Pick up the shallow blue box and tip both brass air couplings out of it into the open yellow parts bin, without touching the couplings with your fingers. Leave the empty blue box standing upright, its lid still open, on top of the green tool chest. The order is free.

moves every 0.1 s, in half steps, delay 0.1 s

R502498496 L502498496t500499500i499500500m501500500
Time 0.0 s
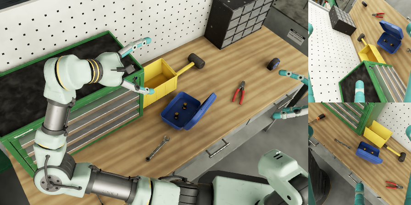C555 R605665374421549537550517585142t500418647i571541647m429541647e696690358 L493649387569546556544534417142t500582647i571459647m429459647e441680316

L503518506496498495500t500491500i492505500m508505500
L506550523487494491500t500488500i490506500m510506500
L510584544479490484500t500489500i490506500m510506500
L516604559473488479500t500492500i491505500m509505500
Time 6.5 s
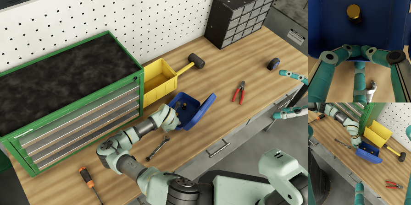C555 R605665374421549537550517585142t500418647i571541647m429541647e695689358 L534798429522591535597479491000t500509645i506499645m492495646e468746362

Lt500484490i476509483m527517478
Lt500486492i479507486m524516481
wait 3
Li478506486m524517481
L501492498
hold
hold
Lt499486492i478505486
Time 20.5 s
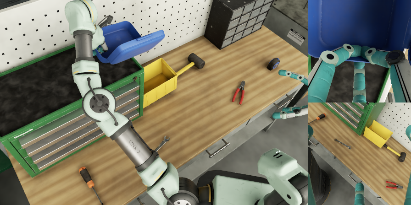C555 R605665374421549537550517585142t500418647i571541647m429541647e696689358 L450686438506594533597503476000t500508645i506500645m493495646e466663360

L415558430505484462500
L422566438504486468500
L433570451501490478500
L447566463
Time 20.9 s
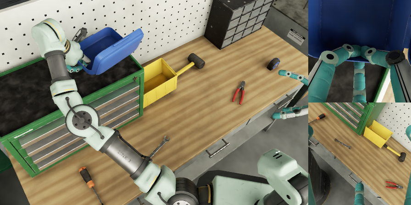C555 R604665373421549537550517585142t500418647i571541647m429541647e696689358 L437695428522591536597483484000t500508645i506500645m493495646e456672352

L461558472498496495500
L471548478499498497500m529521473
L483532484
hold
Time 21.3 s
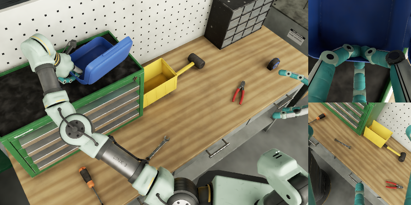C555 R605665374421549537550517585142t500418647i571541647m429541647e696689358 L430704424524590536597479487000t500508645i506500645m493495646e451679348

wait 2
L503494495
hold
L503498495499500497500
L502502496495500497500
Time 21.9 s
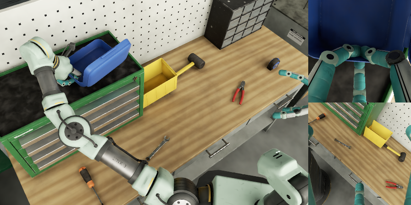C555 R605665374421549537550517585142t500418647i571541647m429541647e696689358 L429707423524590535597479487000t500508645i506500645m493495646e450680347

L502506496491500495500
L504508497491500495500
L504508497
L505508496
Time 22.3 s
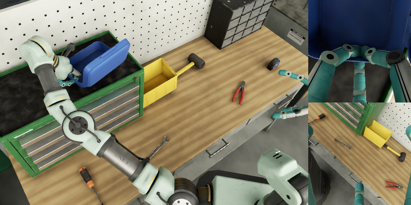C555 R605665374421549537550517585142t500418647i571541647m429541647e696689358 L429709423526591531597477488000t500508645i506500645m492495646e452679351

L503506495
L504504493
L503502495
L505502496
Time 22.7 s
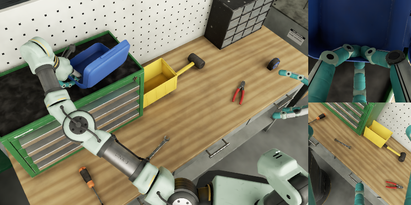C555 R605665374421549537550517585142t500418647i571541647m429541647e696689358 L429710423526592531596476488000t500508645i506500645m492495646e452680351

L505502496
hold
L502496496
hold
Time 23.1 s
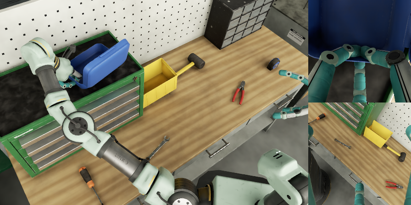C555 R605665374421549537550517585142t500418647i571541647m429541647e696689358 L429711423526592531596476488000t500508645i506500645m492496646e452680351

hold
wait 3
L504494497500500500500t500485490i478509483m522516483
L504492497t500495498i493503496m507505496
L505490498t500501500i501500500m499500500
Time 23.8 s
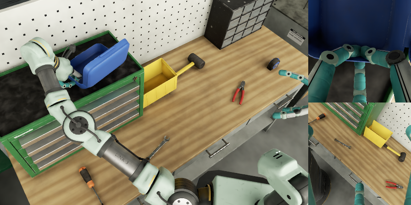C555 R605665374421549537550517585142t500418647i571541647m429541647e696689358 L429710423526592530596476488000t500508645i506500645m492496646e452680351

L505484496t500502500i502499500m499499500
L505474496t500503499i502498499m498499499
L502464492502500501500t500504499i504497499m497498499
L500450491503500504500t500512501i513490500m489494499
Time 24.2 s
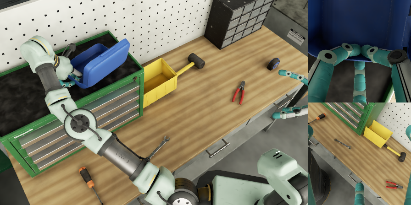C555 R605665374421549537550517585142t500418647i571541647m429541647e696689358 L429709424526592530596476488006t500511645i509499646m489494647e453679352

L499438488504500505500m489494500
L505426482508500506500i509493501m493496500
L510416478511500508500i503497501
L518406483520498506500
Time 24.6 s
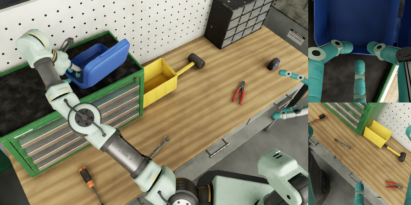C555 R605665374421549537550517585142t500418647i571541647m429541647e696689358 L428700423525591532597478488030t500523646i520490646m479488646e456673354

L526396494527498501500i500499501
L535386503533496493500
L543378505535498489500t500501500
L551376498536500488500m500500501
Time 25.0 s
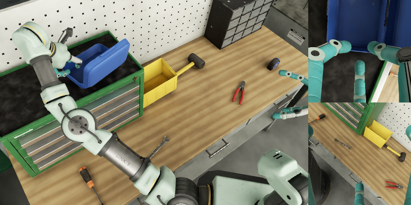C555 R605665373421549537550517585142t500418647i571541647m429541647e696689358 L431685422523587544597481486031t500523646i521488647m479488646e454669347

L556376489534504487500
L563382475533508486500
L569390464529512484500
L578402449526518482500
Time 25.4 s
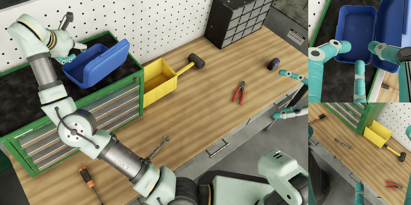C555 R605665374421549537550517585142t500418647i571541647m429541647e696689358 L440666422529575559596477481032t500524646i521488647m479488647e454666342

L582414435522522480500
L582436419518526480500
L578458406515528481500
L569490392509530482500e461572470
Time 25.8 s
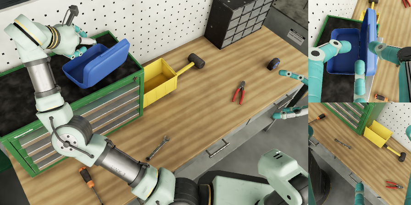C555 R605665374421549537550517585142t500418647i571541647m429541647e696689358 L452651413543564564590471468032t500524646i521488647m479488647e450667336

L557516385506530485500e460586474
L542540388502528488500e463596476
L530552398501524489500e467592473
L522556412498522492500e475582475
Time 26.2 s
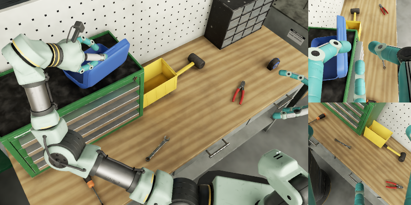C555 R605665373421549537550517585142t500418647i571541647m429541647e696689358 L462651399556557560583466455032t500524646i521488647m479488647e444679331

L516552427497518494500
L513536450
hold
hold
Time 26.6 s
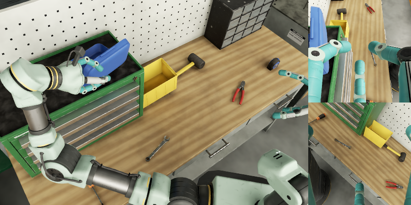C555 R605665374421549537550517585142t500418647i571541647m429541647e696689358 L465660384565554553575462446032t500524646i521488647m479488647e440691327

hold
hold
hold
L500494496t500508501i508496500m493496500
L500492496t500517501i515491500m485491500
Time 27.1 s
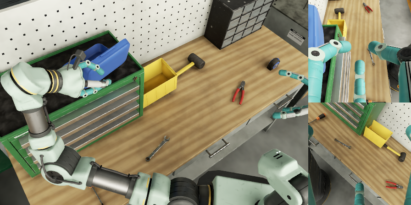C555 R605665374421549537550517585142t500418647i571541647m429541647e696689358 L466661383566554552574462445032t500524646i521488647m479488647e440693327

Lt500523500i521488500m479488500
Lt500524500i521488500m478487500
Lm485491499
hold
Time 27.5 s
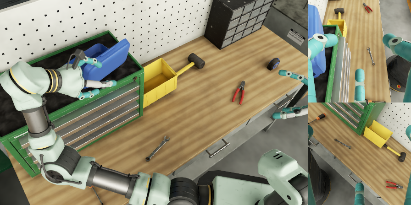C555 R605665374421549537550517585142t500418647i571541647m429541647e696689358 L465661383566554552574462445085t500551647i543475647m457475647e440692327

hold
hold
hold
hold
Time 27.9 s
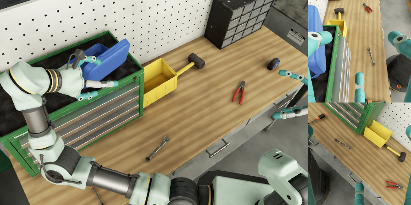C555 R605665374421549537550517585142t500418647i571541647m429541647e696689358 L465661383566554552574462445095t500556647i548473647m452472646e440692327

L504496497
hold
hold
L502496496
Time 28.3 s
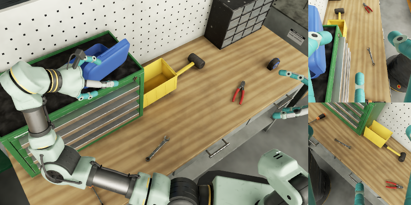C555 R605665374421549537550517585142t500418647i571541647m429541647e696689358 L466660383566554552574462445095t500556647i548473647m451472646e440692327

done
